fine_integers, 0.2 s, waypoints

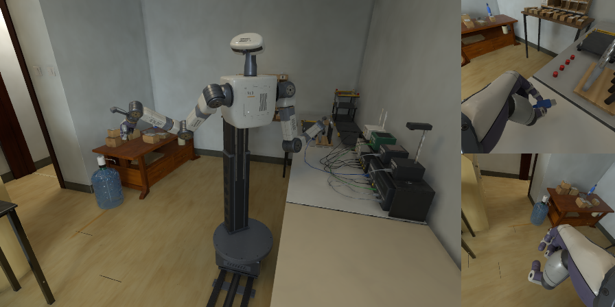R -190 -693 286, 4 -33 -94, -99 -13 0, 11, tips 17 28 106, 17 66 108, 7 43 74, -10 40 66, -21 39 59. L -89 675 114, -15 59 -79, 97 25 0, 3, tips 15 -33 124, 17 -59 125, 6 -45 63, -10 -42 56, -22 -42 51. Base. Camera 1206 -669 719, -83 39 -39, 43 90 -1
-19012,-69253,28621,21778,-19085,3735,1129,1730,2811,10615,1734,6562,10809,660,4318,7387,-1027,4042,6607,-2123,3928,5922,-8928,67475,11378,-15705,-20326,-5417,344,1531,-3327,12417,1677,-5873,12538,636,-4469,6259,-1041,-4242,5560,-2215,-4186,5061,0,0,0

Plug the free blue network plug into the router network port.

-19019,-69222,28635,21746,-19106,3715,1161,1737,2773,10624,1763,6609,10830,659,4324,7402,-1032,4053,6557,-2086,3927,5911,-6946,68254,14185,-17454,-19047,-6014,0,2030,-6233,11209,2070,-3184,11238,634,-4470,6248,-1063,-4266,5545,-2147,-4186,5135,-1,1,1
